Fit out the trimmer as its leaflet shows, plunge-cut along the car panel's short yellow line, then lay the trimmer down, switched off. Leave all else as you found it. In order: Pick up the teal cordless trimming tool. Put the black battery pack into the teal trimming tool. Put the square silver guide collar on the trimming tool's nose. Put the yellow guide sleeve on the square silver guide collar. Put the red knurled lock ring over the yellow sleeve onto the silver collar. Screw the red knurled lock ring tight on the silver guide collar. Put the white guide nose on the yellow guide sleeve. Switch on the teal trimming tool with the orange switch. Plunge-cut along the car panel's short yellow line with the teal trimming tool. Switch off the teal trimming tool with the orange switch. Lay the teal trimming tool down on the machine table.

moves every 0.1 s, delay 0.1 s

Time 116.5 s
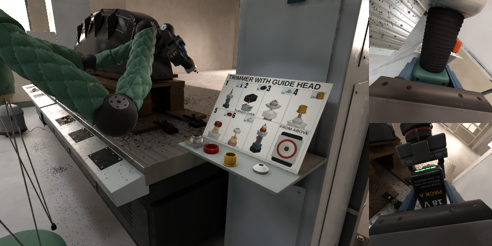C517 R485499555551541576578440481064e447536404 L493508559537569438579441482064e353513604

R500499503
R500499503
R500499503
R498497499500500500500 L497496500501500499500
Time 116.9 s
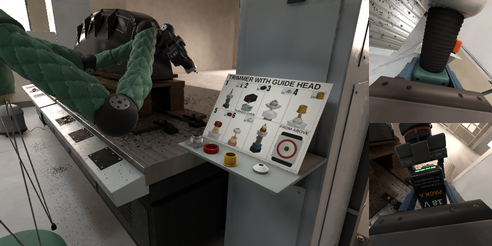C517 R486499556551541575577440480064e447536405 L493509560537569438579442483064e353513604

hold
hold
hold
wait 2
R496497499
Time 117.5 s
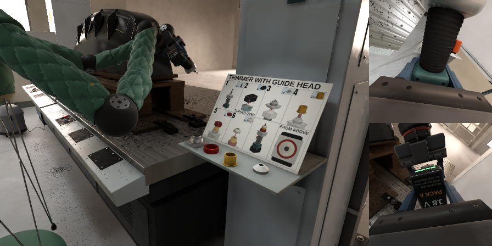C517 R486499556551541575578440480064e447536405 L493509559537569438579442483064e353513604

R496496498
hold
hold
hold
hold
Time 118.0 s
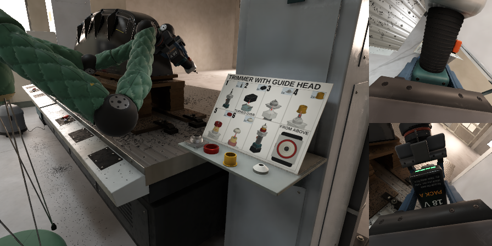C517 R485499555551542575578440480064e447536404 L493509559537569438579442483064e353513604

hold
R497498499500499500500
R497499499500497501500
R497500500500497501500
R498500501
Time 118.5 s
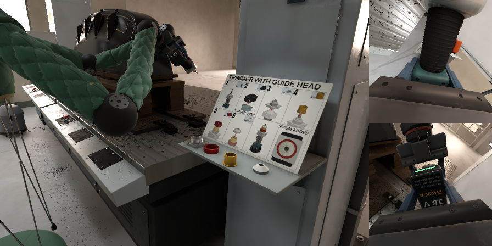C517 R485499555549542576579441483064e447536403 L493509559537569438579442483064e353513604

R499499502
R500498502500500500500
hold
R500497501
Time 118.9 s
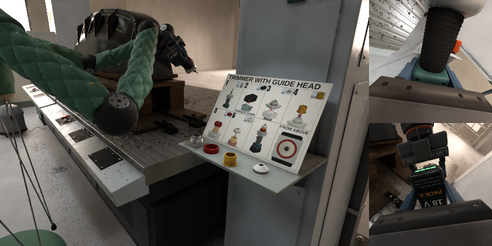C517 R485500556548543577580442484064e447535403 L493509560538569438579441483064e353513604

hold
hold
R499498501
hold
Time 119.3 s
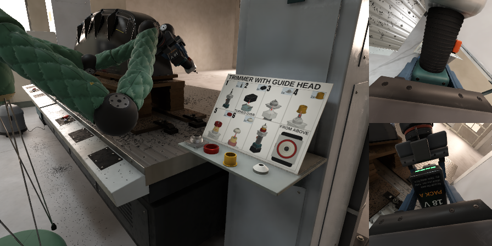C517 R486500556548543577579441483064e447535404 L493509559537569438579442483064e353513604

R498498502
R499499502
R499499502
R500499502
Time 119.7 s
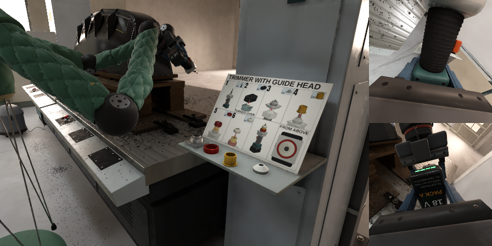C517 R486500556548543577579441483064e447536404 L493509560537569438579442483064e353513604

R500499503
R501499504
R501500504
R501500504
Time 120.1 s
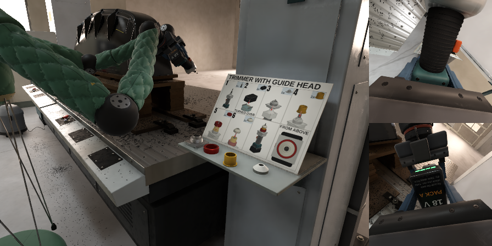C517 R486500557548543577579441483064e448536405 L493509560538569438580442483064e353513604

R498497499 L497496500501500499500
hold
hold
hold
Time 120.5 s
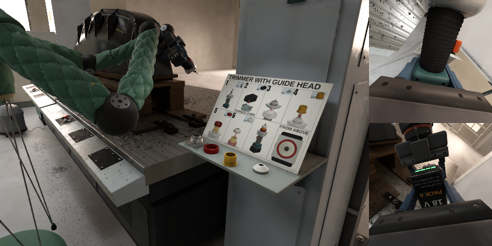C517 R486500557548543577579441483064e448536405 L493509560538569438580442484064e352513604

hold
hold
R498497498
R497496497
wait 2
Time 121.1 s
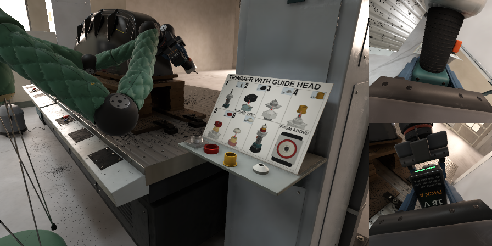C517 R486500557548543577579441483064e447536404 L493509560538569438580442483064e353513604

hold
hold
hold
R498497499
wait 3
R498498500500500500522
hold
hold
